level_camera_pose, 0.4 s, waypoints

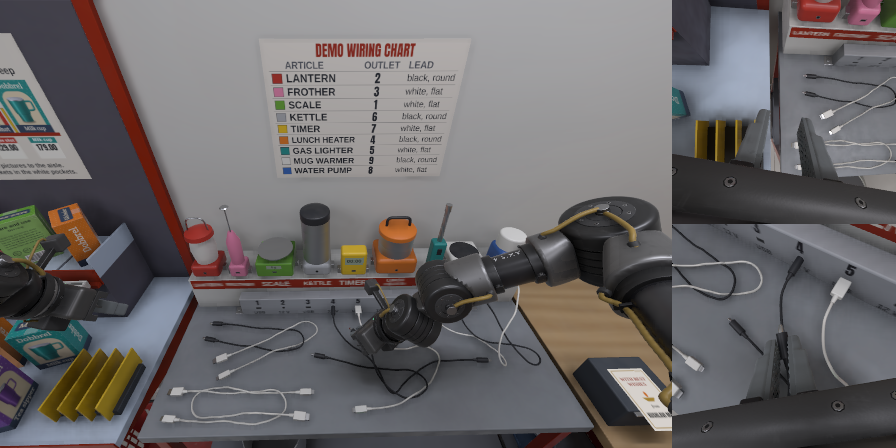R 53 605 394, -40 82 41, 72 0 70, 10. L -429 447 345, 10 86 51, 98 0 -19, 30. Base. Head -3 36. Camera 694, 0 59 81, 100 0 0
R513651348460582541572500570010 L393612336510586551598500481030 B500500500 E500500

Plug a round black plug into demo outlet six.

R528651356487582556597499524000
